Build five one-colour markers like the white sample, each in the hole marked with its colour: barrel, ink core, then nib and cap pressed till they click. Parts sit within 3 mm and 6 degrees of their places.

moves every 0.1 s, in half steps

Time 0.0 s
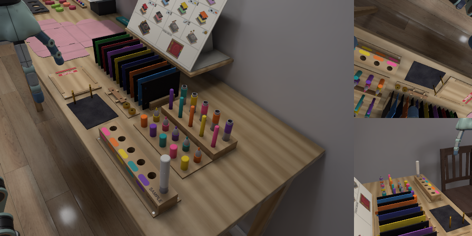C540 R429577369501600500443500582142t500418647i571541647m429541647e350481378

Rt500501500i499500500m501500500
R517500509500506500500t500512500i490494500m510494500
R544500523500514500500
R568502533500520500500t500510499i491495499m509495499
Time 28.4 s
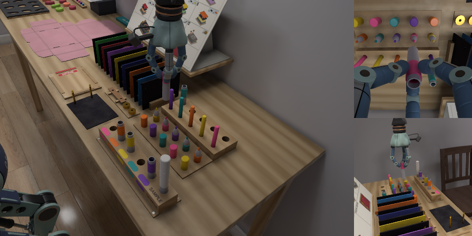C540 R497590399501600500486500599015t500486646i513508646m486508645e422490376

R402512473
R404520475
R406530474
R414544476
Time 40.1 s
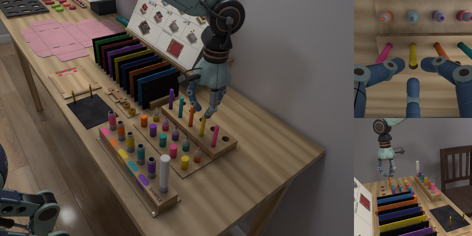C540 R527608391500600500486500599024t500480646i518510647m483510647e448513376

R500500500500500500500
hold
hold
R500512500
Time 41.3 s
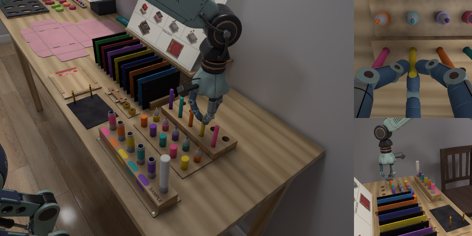C540 R527615391500600500486500599009t500487648i510506648m490506648e450516376

Rt500510495i487493492m512493492
R500498500t500512494i485492491m514492491
R500480500
R498460500
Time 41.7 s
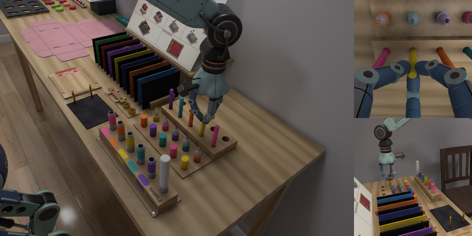C540 R527614391500600500486500599007t500488647i509506647m491506647e449515376

R490434497
R477418492i487491491
R455420481
R434438470
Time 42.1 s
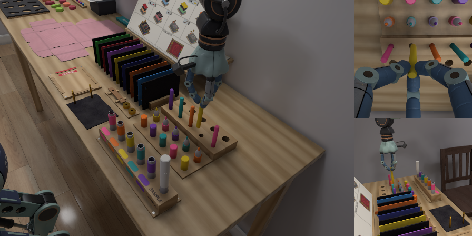C540 R522598388500600500486500599006t500488647i509505646m491506647e442505374

R417454464
R411470462
R407480460
R407488460
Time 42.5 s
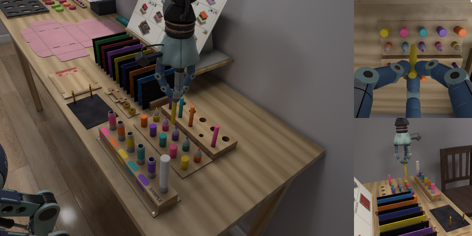C540 R503591380501600500486500599006t500488647i509505646m491506646e425491370

R405492460
R409496462
R422498467
R438500474
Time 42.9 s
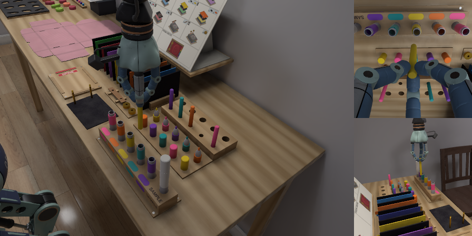C540 R484590372501600500486500599006t500488647i509505646m491506646e410482367

R465500484
hold
hold
hold
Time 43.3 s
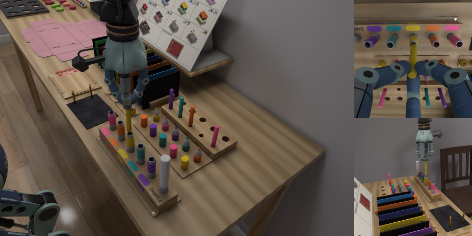C540 R479590370500600500486500599006t500488647i509505646m491506646e406481367

R500506502498500498500
R498512502496500496500
R500514502
R500520500
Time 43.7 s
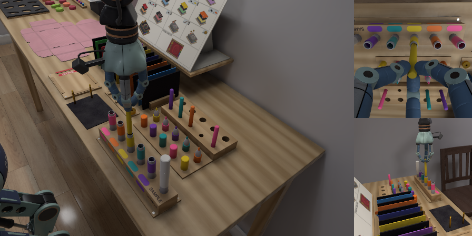C540 R479592370502600498486502599006t500488647i509505646m491506646e407481367

R500542500
R500564500
R502574500
R500574500
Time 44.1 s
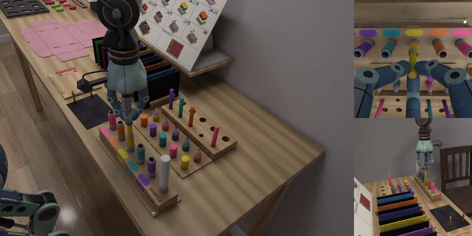C540 R479604370502600498486502599006t500488647i509505646m491506646e414484368

R500558500
R500540500
R500518500
Rt500511494i487492492
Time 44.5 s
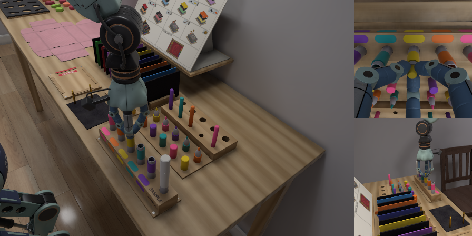C540 R479613370502600498486502599006t500488647i509505646m491506646e419487369

R500504500
hold
Rt500508496i491494495m510494494
Rt500503499i497498499m504498499
R500500498t500499500i501501500m499501500
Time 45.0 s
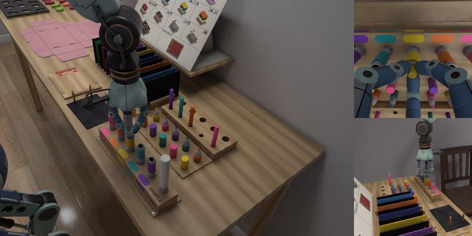C540 R479613370502600498486502599008t500487647i510506647m491506647e419487369

R500498500t500497500i502502500m497502500
R502494502t500495499i504502499m496502499
R508476505t500493500i507504500m492504500
R521462515t500495500i506503500m494503500
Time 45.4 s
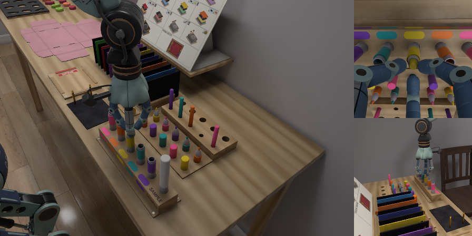C540 R481610371502600498486502599020t500481647i515509646m485509646e418486369

R542470533t500498500
R566484550
R576496555502500502500
R576500557
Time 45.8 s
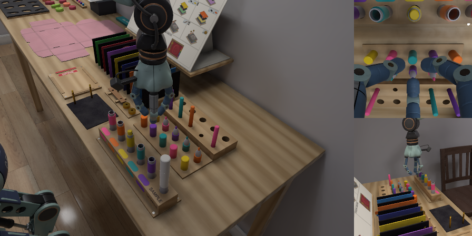C540 R495606382501600499487501599024t500480646i518510646m483510646e424490371

R576500557
R576500557
R576502557502500500500
R574504555
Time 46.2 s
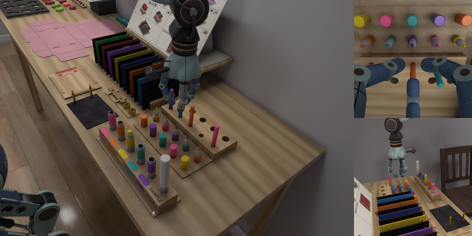C540 R511606394500600499486501599024t500480646i518510646m483510646e436500377

R561508546
R544512533502500500500
R523508518
hold
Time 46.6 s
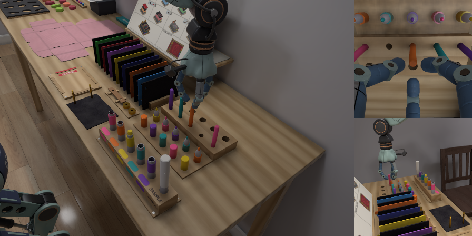C540 R519608401500600500486500599024t500480646i518510646m483510646e443509380

R500500500
hold
R500502500
R500512500
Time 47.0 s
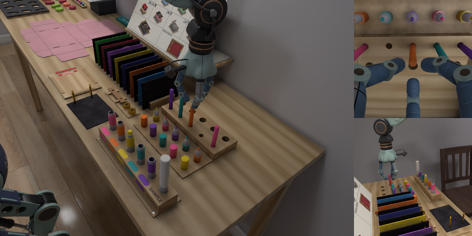C540 R519609401500600500487500599024t500480646i518510646m483510646e443509380

R500524500t500505500i497498500m504498500
R500530500
R500528500t500505500i496498500m504497500
R500518500t500505500i496498500m504497500
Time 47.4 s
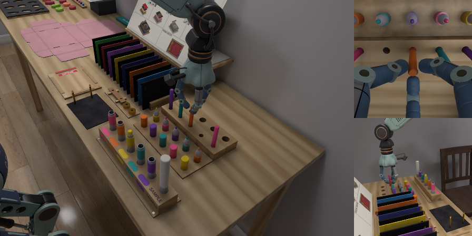C540 R519615400500600500487500599015t500485646i514508646m486508647e445511380

R500510500t500505500i496498500m504497500
Rt500505500i496498500m504498500
Rt500505500i496498500m505498500
Rt500502499i497498498m504498498
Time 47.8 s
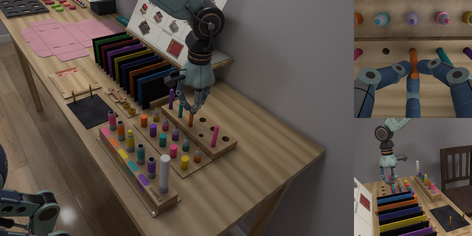C540 R519615400500600500486500599009t500489647i512507647m489506648e445512380

Rt500506496i492495495m509495494
R500498500t500509494i487492492m513492491
R500482500t500510494i487492492
R500460500i487493492
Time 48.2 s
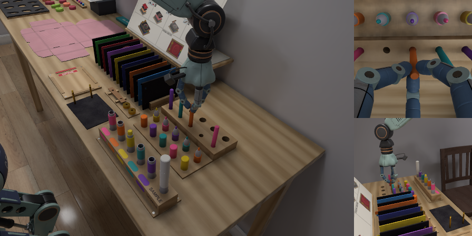C540 R519613400500600500486500599007t500490646i511506646m490506646e445511380

R492434497
R479416491
R455422481
R432438471
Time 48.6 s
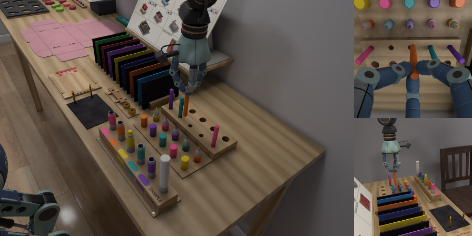C540 R512597397501600500487500599007t500490646i511506646m490505646e437501378

R417456464
R411468462
R407480462
R407488460
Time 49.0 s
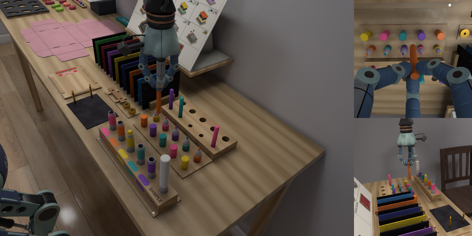C540 R493591389501600501487500599007t500490646i511506646m490505646e420488373

R405494458
R409496460
R419498465
R436500474
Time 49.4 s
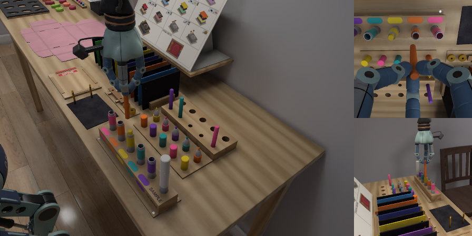C540 R474590381501600501487500599007t500490646i511506646m490505646e404480369

R465500486
hold
hold
hold
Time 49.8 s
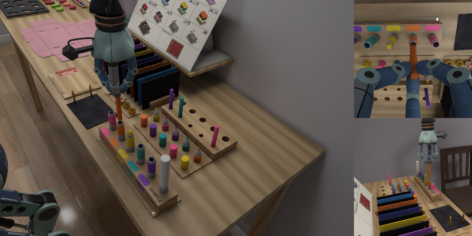C540 R472590380500600500487500599007t500490646i511506646m490505646e400479368

R502508498502498502500
R502514498
R502516498502500502500
R502520500
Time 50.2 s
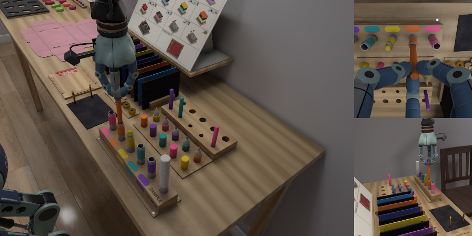C540 R472593379499600502486498599007t500490646i511506646m490505646e402479368

R500542500
R500564500
R500574500
R500574500
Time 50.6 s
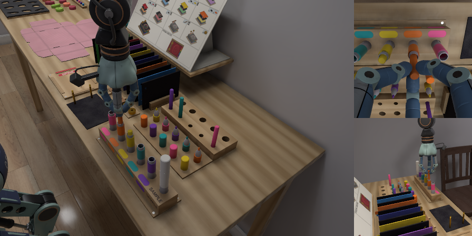C540 R472606379499600502486498599007t500490646i511506646m490505646e410483370

R500558500
R500536500
R500518500
hold
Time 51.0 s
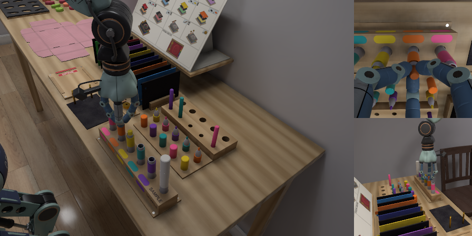C540 R472613379499600502486498599006t500490646i511506645m490505646e416485371

hold
Rt500507497i491495495m509495495
R500500500t500502499i497498499m503498499
Rt500499500i501500500m499500500
R500494500t500497500i503502500m497502500
R508476505t500495500i504503500m496503500
R521460515t500492500i506504500m494504500
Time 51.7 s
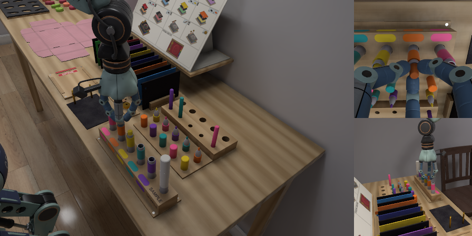C540 R473611380499600502486498599013t500486646i514508646m488507646e415485371

R542468533i503502500
R564484552
R576498559498500500500i500500501
R576502557498500498500
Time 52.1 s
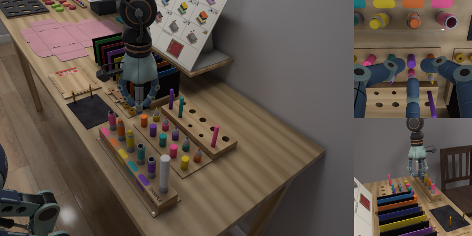C540 R485606390499600501486499599024t500480646i517510646m483510646e421489374

R574500557
R574500557
R574500557
R574502557500500498500
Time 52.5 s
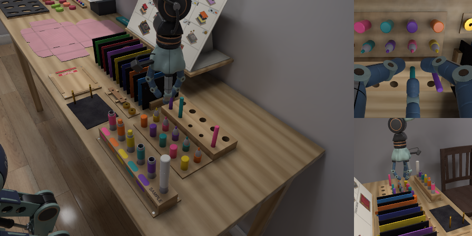C540 R501606402499600500486500599024t500480646i517510647m483510646e432498380

R559508546
R542512533
R523510518
R508504505
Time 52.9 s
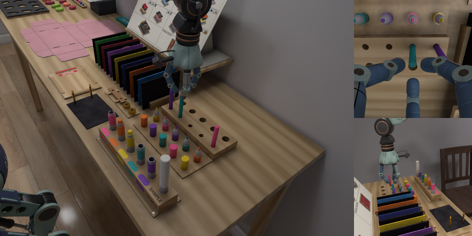C540 R511608410500600500486500599024t500480646i517510647m483510647e439506384

hold
hold
hold
R500512500
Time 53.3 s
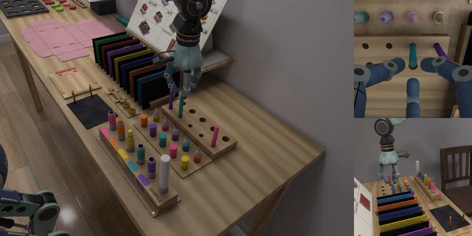C540 R511608410500600500486500599024t500480646i517510647m483510647e439506384

R500524500t500504500i495497500m504498500
R500530502
R500528500t500504500i495497500m504498500
R500520500t500504500i495497499m504497500
